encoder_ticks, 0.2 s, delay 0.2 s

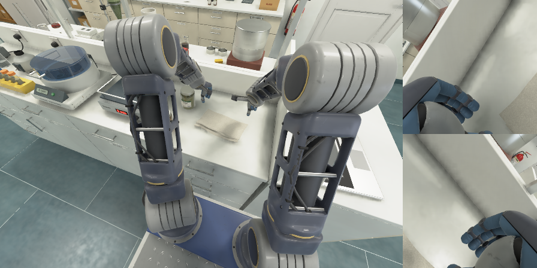R joints -18 26 -1 111 -49 14 65, 722 -1 101, -3 0 -100, 100 -5 -3, 31, tips 13 19 104, 18 62 105, 3 64 105, -11 61 102. L joints 32 26 20 110 28 15 -52, 720 221 115, -3 1 -100, -98 20 3, 29, tips 12 -18 105, 17 -59 106, 3 -60 105, -10 -61 102. Torso joints 552. Camera 132 26 635, 57 21 -80, 35 -94 0
1845,2344,2033,3308,1489,2208,2782,31,13,19,104,18,62,105,3,64,105,-11,61,102,2407,2342,2275,3297,2362,2223,1452,29,12,-18,105,17,-59,106,3,-60,105,-10,-61,102,552

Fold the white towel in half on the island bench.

1733,2411,1895,3318,1431,2118,2885,27,13,18,105,18,61,105,3,61,105,-11,61,102,2355,2450,2272,3244,2343,2163,1456,30,12,-18,105,17,-60,106,3,-60,106,-10,-61,102,552
